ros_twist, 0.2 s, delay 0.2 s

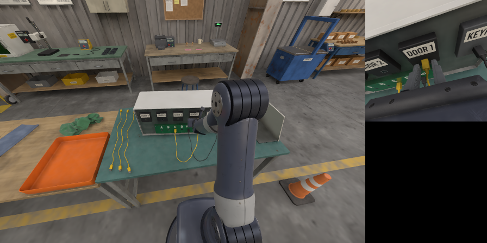R 613 71 190, 82 3 -57, 5 -100 1, 27. Base. Head 0 45. Camera 23 154 760, 71 0 -70, 0 -100 0

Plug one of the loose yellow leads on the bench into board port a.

twist: {linear: {x: -0.083, y: -0.002, z: 0.042}, angular: {x: -0.08, y: 0.12, z: 0.02}}
gripper: {position: 0.030}
cmd_vel: {linear: {x: 0.000, y: 0.000}, angular: {z: 0.00}}
head: {pan: 0.00, tilt: 0.00}
